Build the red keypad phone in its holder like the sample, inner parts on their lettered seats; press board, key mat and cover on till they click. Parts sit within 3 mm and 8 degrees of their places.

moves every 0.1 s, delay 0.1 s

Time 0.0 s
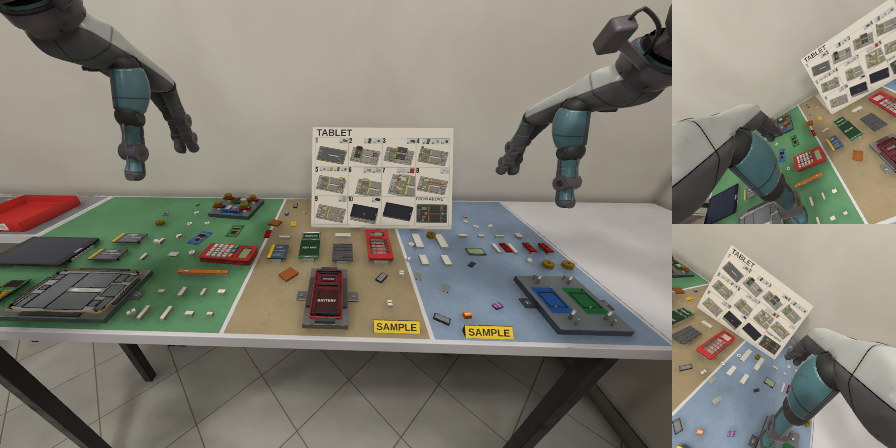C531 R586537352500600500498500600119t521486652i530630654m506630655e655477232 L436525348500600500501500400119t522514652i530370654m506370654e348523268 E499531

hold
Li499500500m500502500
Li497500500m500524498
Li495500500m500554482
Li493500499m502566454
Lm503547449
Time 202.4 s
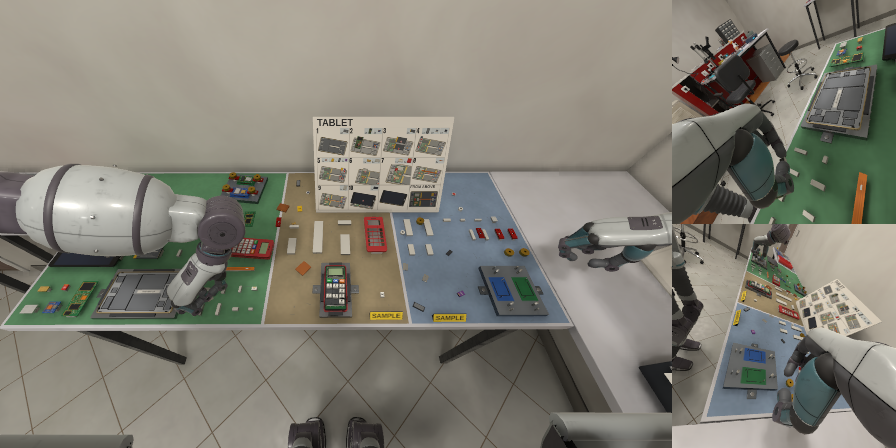C553 R647632323500600500409500542011t524535633i526580635m509554593e674545209 L431651307500600500571500570001t524459634i527431636m508445581e359546301 E500553

L566500509500519500500e560510558
L566500507500518499500e564510552
L565500506500518499500e566509546
L565500507500518499500e568508541
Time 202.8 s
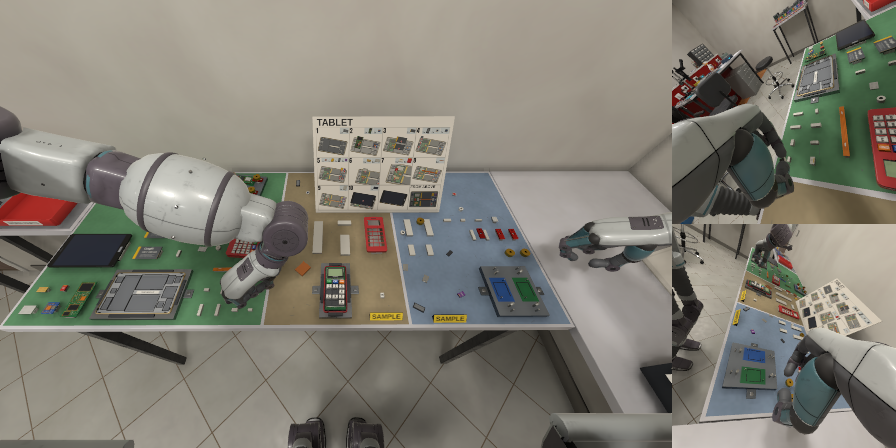C553 R647632323500600500409500542011t524535633i526580635m509554593e674545210 L458651310499600500587501548001t524459634i527431636m508445581e385550324 E500553

L565500508500519499500
L565501508500518499500
L561501507500517499500e571495526
L553502506500515499500e568484521
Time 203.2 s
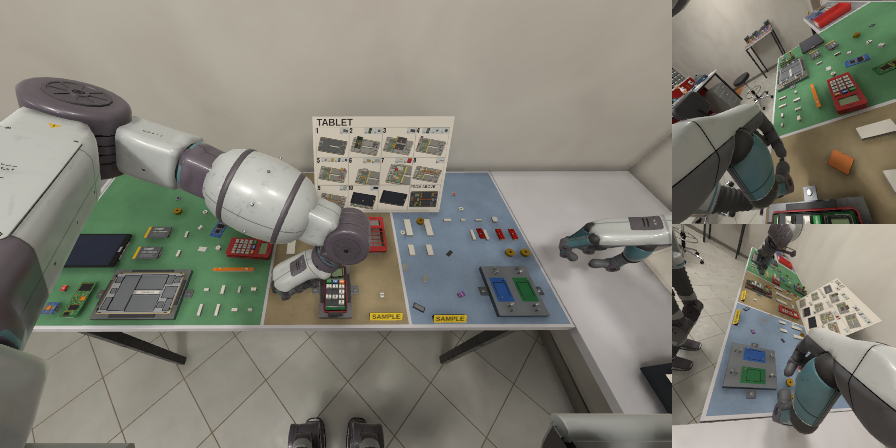C553 R647632323500600500409500542011t524535633i526580635m509554593e674545209 L485651313500600499597501524001t524459634i527431636m508445581e415552337 E500553

L539504505501511499500e550489513
L525508503501507500500
L511511501500504499500
L503508501
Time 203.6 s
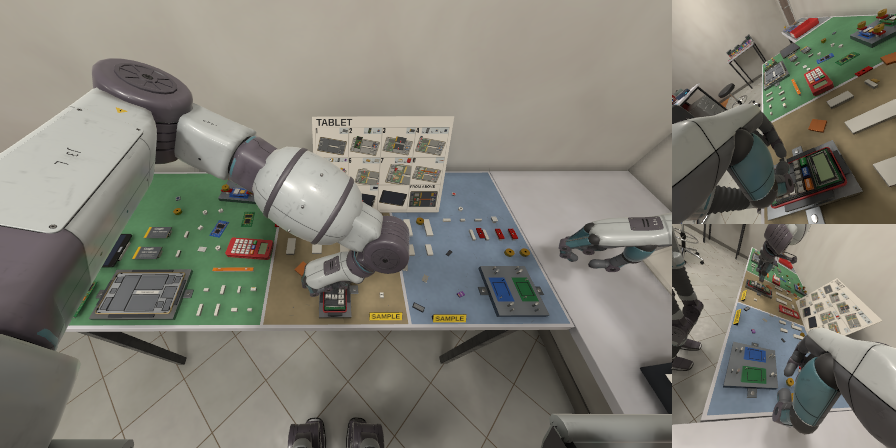C553 R647632323500600500409500542011t524535633i526580635m509554593e674545209 L497654315499600500599501512001t524459634i527431636m508445581e431551341 E500553

L499506500
L500504500
hold
hold
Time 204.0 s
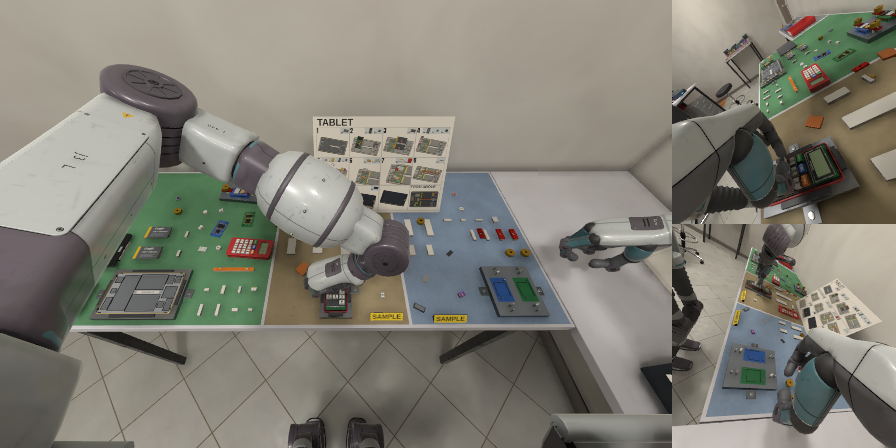C553 R647632323500600500409500542011t524535633i526580635m509554593e674545209 L497656315500600500599500512001t524459634i527431636m508445581e431552341 E500553

hold
hold
hold
L499504499500501500500
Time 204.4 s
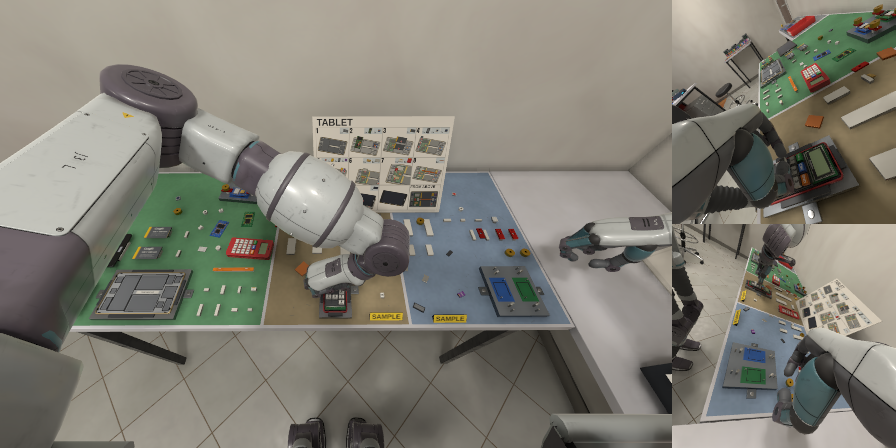C553 R647632323500600500409500542011t524535633i526580635m509554593e674545209 L497656315500600500599500512001t524459634i527431636m508445581e431552341 E500553

L498508499500502500500
L498508499
L499505500
hold
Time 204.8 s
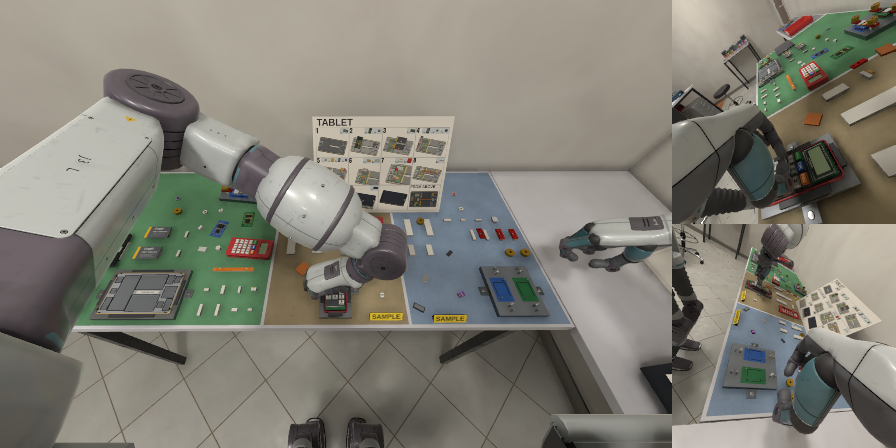C553 R647632323500600500409500542011t524535633i526580635m509554593e674545209 L497658315500600500599500510001t524459634i527431636m508445581e431553341 E500553

hold
hold
hold
hold
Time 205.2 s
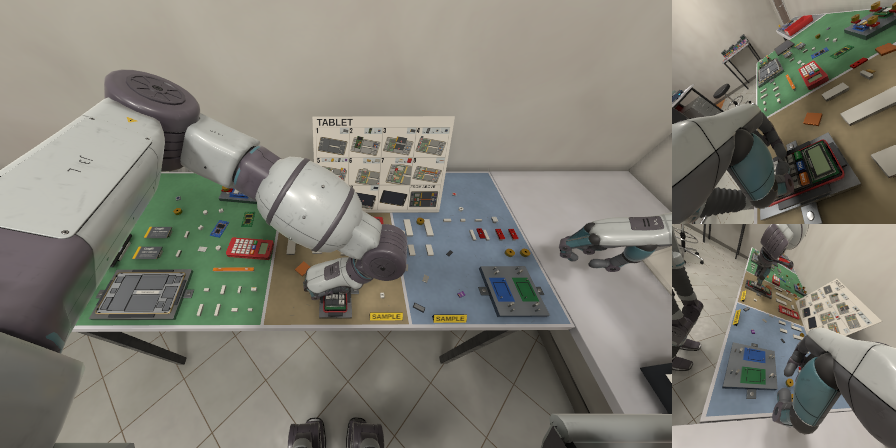C553 R647632323500600500409500542011t524535633i526580635m509554593e674545209 L497659315500600500599500510001t524459634i527431636m508445581e431554341 E500553

hold
Lt501498499i500502499
L500500501t501500500i500501500
Lt500501500i500499500
L500498501
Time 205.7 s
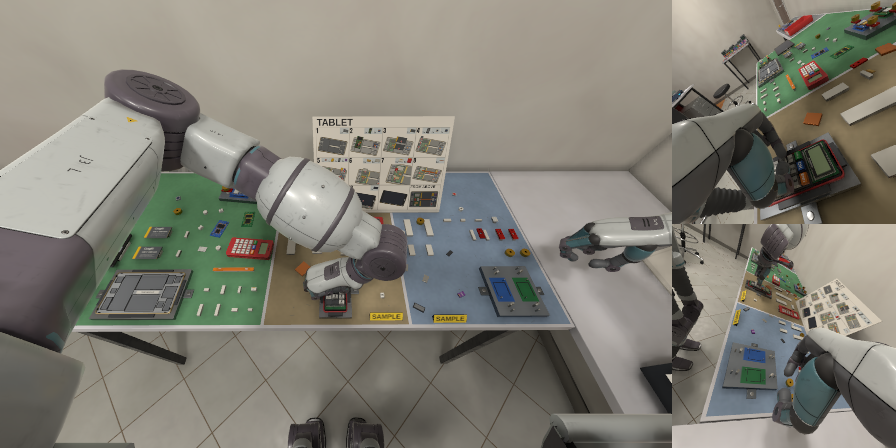C553 R647632323500600500409500542011t524535633i526580635m509554593e674545209 L497659315500600500599500510001t524459634i527431636m508445581e431554341 E500553

L499491501500498500500t500502500i500498500
L497483502500494500500t500503500i499495500m500501503
L491483507500480500500t500505500i499491500m500501507
L484488512500466500500t500508501i498490499m500500508e465499492
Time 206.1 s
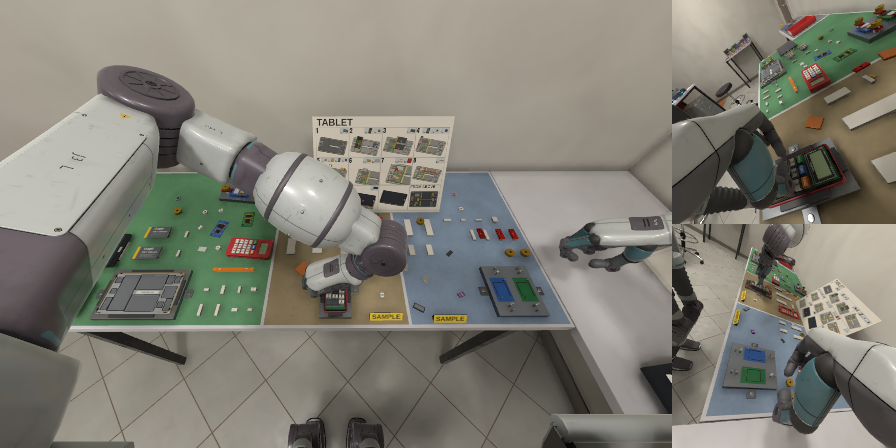C553 R647632323500600500409500542011t524535633i526580635m509554593e674545209 L496654315500600500599500517005t524462634i527427636m508446582e426551341 E500553

L479495516499457500500t500509500i499490499m500500507e457503489
L478498518499455500500t500505499m500500505e453505486
L478501517499454500500t501501499e451508483
L478500517500454500500t501498500m500500502e450507480
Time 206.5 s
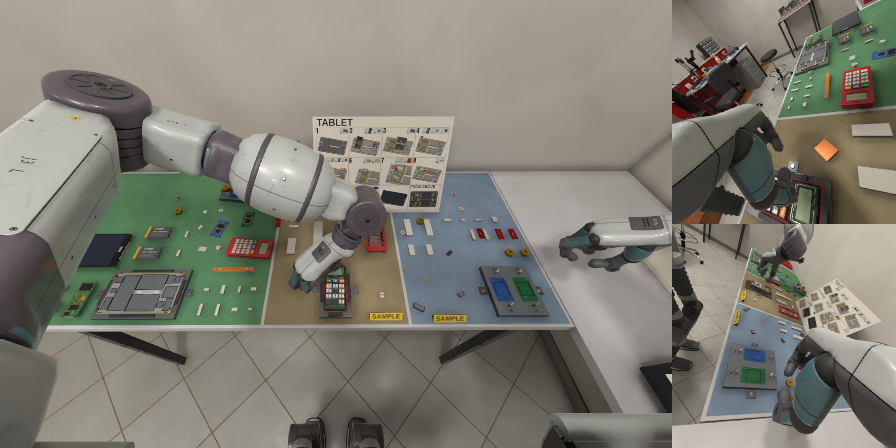C553 R647632323500600500409500543011t524535633i526580635m509554593e674545209 L488652322500600500571500570019t524470633i526416635m508446591e408553335 E500553

L478500517500455499500t500498500e450505477
L478500516500455499500e450505474
L478500517500454499500e450504471
L478501517500454499500e451503469
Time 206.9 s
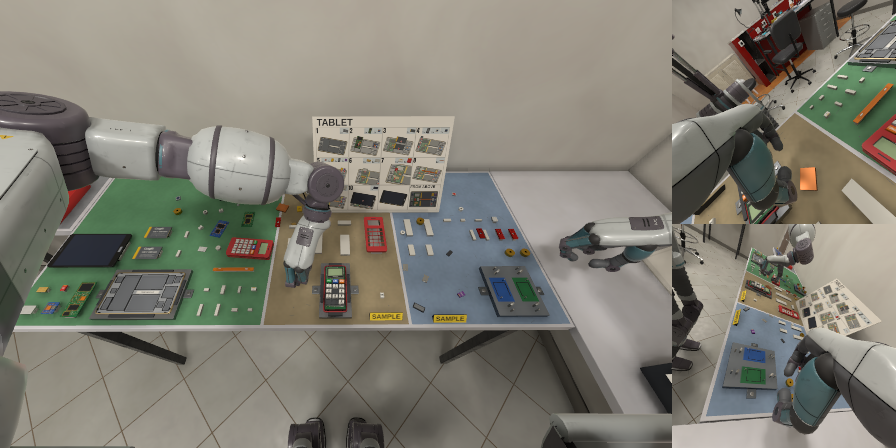C553 R647632323500600500409500543011t524535633i526580635m509554593e674546209 L479652329499600500512500599017t524468633i526415635m508446593e387555325 E500553

L478501517500455499500e452502466
L478500516500455499500e454500464
L478500516500454499500e455499461
L478500516500454499500e457498460
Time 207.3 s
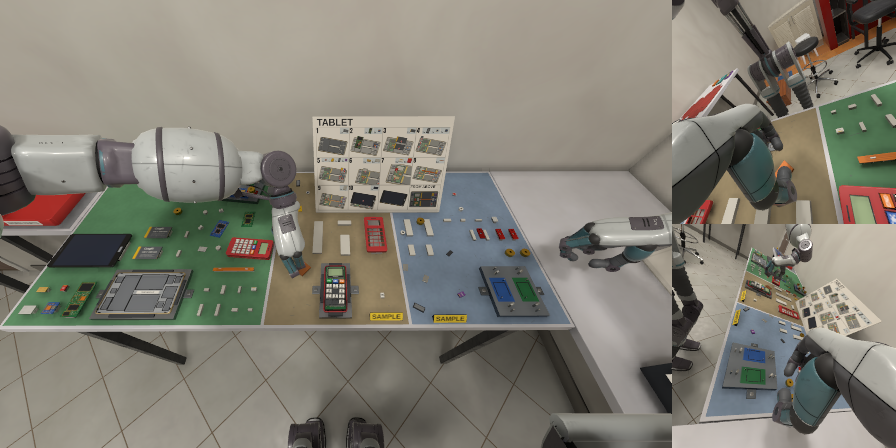C553 R647632323500600500409500542011t524535633i526580635m509554593e674545209 L470652336499600500448500586017t524468633i526415635m508446593e369555310 E500553

L479500516501455499500e460496459
L479500516501455499500e464494459
L478500517501454499500e467493460
L479500516501455500500e471491462
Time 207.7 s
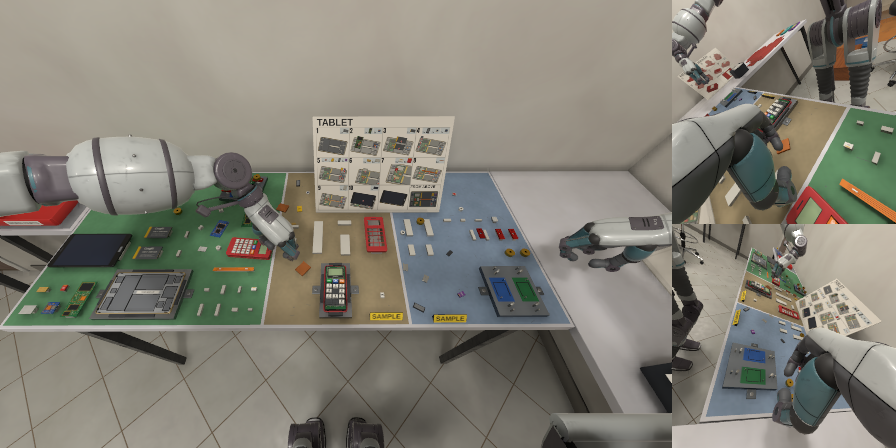C553 R647632324500600500409500543011t524535633i526580635m509554593e674546210 L461652343499600499407500535017t524468633i526415635m508446593e354553294 E500553

L481501514502458500500e477491468
L483498514502462499500e481488473
L484501511501465499500e486491478
L486500511501469500500e488497480
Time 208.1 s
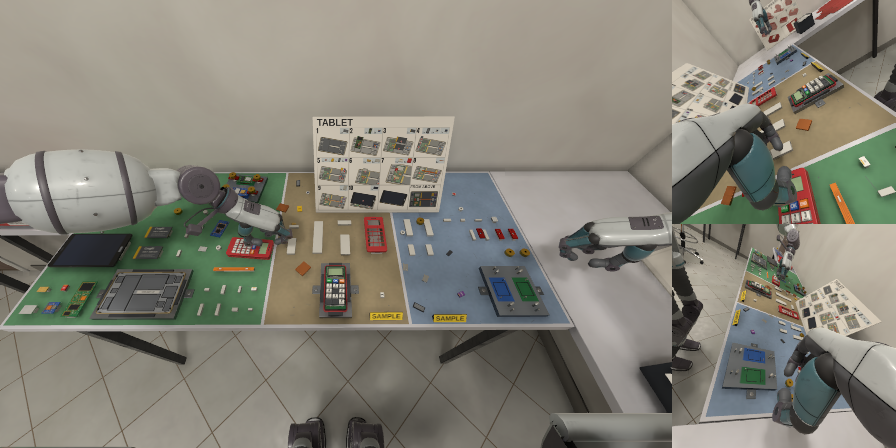C553 R647632323500600500409500543011t524535633i526580635m509554593e674545209 L453652349500600499403500477017t524468633i526415635m508446593e346548283 E500553

L488499510502471500500
L488502509501472500500
L487500510501471500500
L487500510501471501500
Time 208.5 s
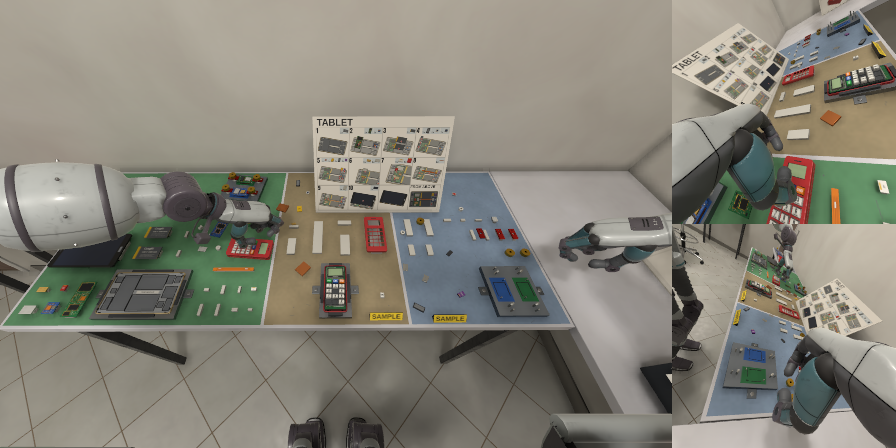C553 R647632323500600500409500542011t524535633i526580635m509554593e674545209 L448652353500600499418500442017t524468633i526415635m508446593e343549278 E500553

L486501510501470501500
L485499513502466501500
L483500515502462501500
L482500516501458501500e505514505
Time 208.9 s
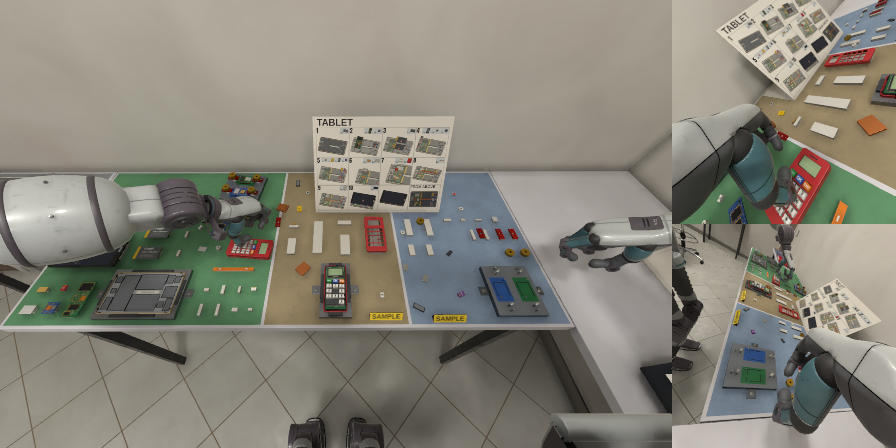C553 R647632323500600500409500542011t524535633i526580635m509554593e674545209 L441652359501600499458499409017t524468633i526415635m508446593e341556272 E500553

L481500516501456501500e509513513
L480499517501455501500e512514519
L480501516501454502500e516517525
L480501517501454502500e520517529
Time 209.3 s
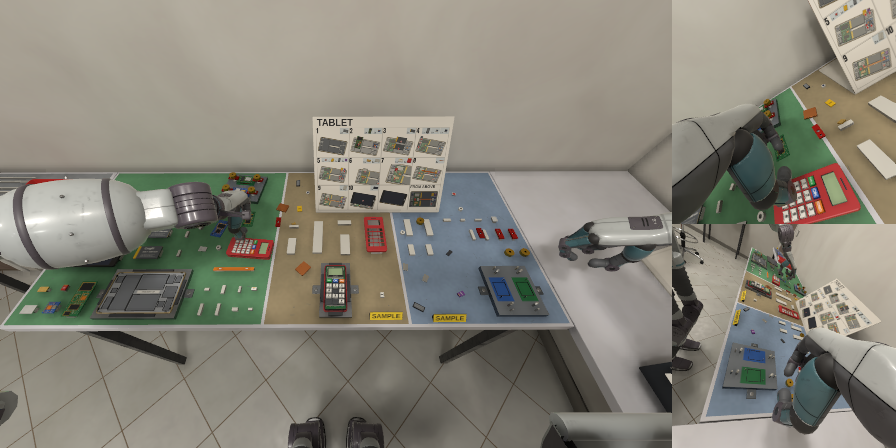C553 R647632323500600500409500542011t524535633i526580635m509554593e674545210 L433652365502600499512499401017t524468633i526415635m508446593e344560276 E500553

L481499518500454502500e523515532
L480501516499454502500e525516532
L481501516499454502500e526516532
L481500517500455502500e526516530
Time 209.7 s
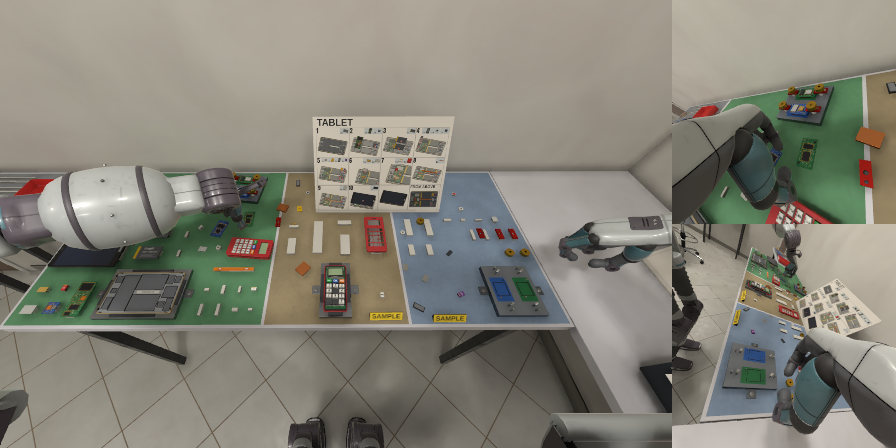C553 R647632323500600500409500542011t524535633i526580635m509554593e674546210 L423652372502600500577499436017t524468633i526415635m508446593e354568290 E500553

L481500517499455502500e527516529
L480500516499454502500e527516527
L481500516499454502500e527516524
L482500515499458501500e526515521
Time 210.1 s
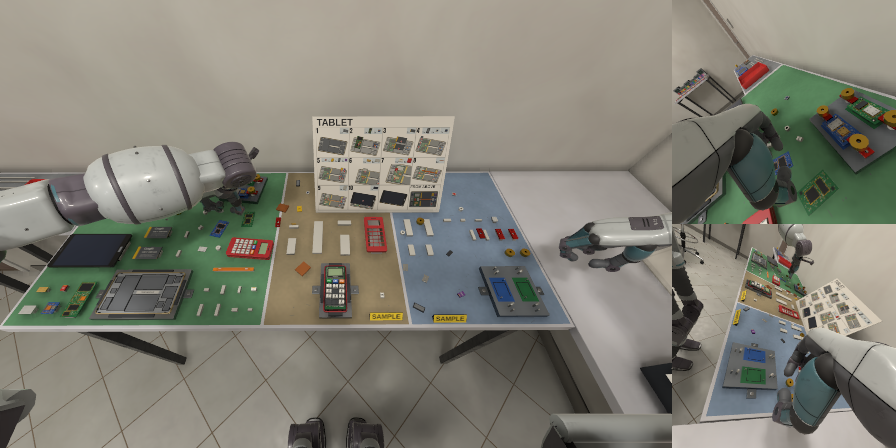C553 R647632323500600500409500542011t524535633i526580635m509554593e674545209 L414652379501600501600499497017t524468633i526415635m508446593e364574300 E500553

L484500514499462501500e523510519
L487502511499470501500e518503517
L491503508499478501500e513498514
L494503505499486501500e508498509
